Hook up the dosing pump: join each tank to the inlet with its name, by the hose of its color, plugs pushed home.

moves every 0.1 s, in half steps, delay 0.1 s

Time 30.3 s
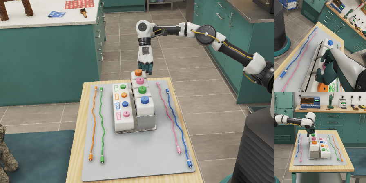C535 R513677550505599510504510401013t517527607i517567607m506544574r490540566l479539560e584635564

R534508510506462503500
R533508513506460503500
R533508513506460503500
R532508511506460500500
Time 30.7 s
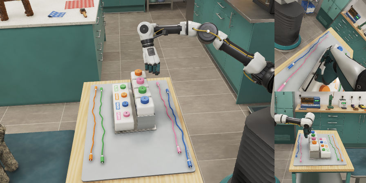C535 R519680553499599514531514406013t517527607i517567607m506544574r490540566l479539560e586633566

R531510510506460500500
R531510510506460500500
R531510513504460499500
R531512513506462497500
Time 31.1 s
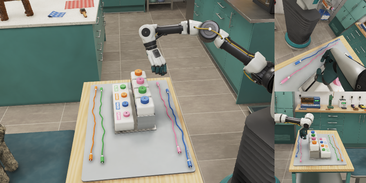C535 R525683556493598517557518420013t517527607i517567607m506544574r490540566l479539560e588631567

R529514511506462497500
R528514510506460495500
R526514511506460495500
R525516513506462495500
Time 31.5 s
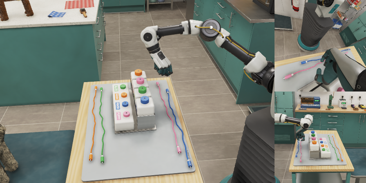C535 R530686559491598519578519440013t517527607i517567607m506544574r490540566l479539560e589630568

R525518513505462493500
R526520511505462490500
R524522511505462490500
R522526510506462489500
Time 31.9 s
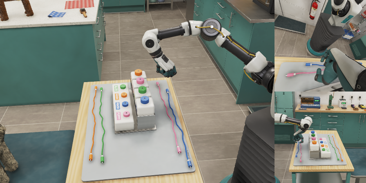C535 R534691561491598519592516464013t517527607i517567607m506544574r490540566l479539560e590629568

R521530511505462487500
R519536509503464486500
R518546511502464485500
R517564509503468486500
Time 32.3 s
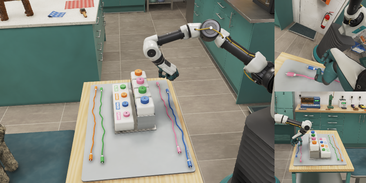C535 R538698564494598520599508491013t517527607i517567607m506544574r490540566l479539560e589630567

R515576508502474487500
R510572505502484493500
R504556502
R504528499500500500500
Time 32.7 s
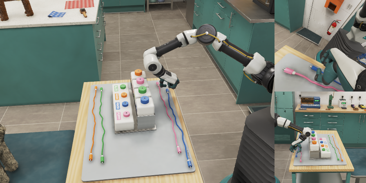C535 R540714566499598521600500507013t517527607i517567607m506544574r490540566l479539560e585635565

R504508499
hold
hold
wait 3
R501496499
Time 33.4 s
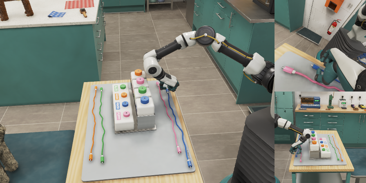C535 R540716566499598521600500506013t517527607i517567607m506544574r490540566l479539560e584636564

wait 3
R500504500
R497512500
R497520500
R497522500501500501500
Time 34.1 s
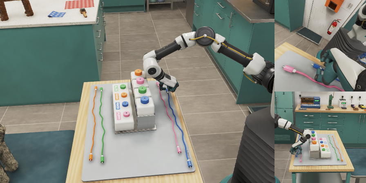C535 R539718566499598521600500506013t517527607i517567607m506544574r490540566l479539560e583637564

R499520499
R501514499
R503506500
hold
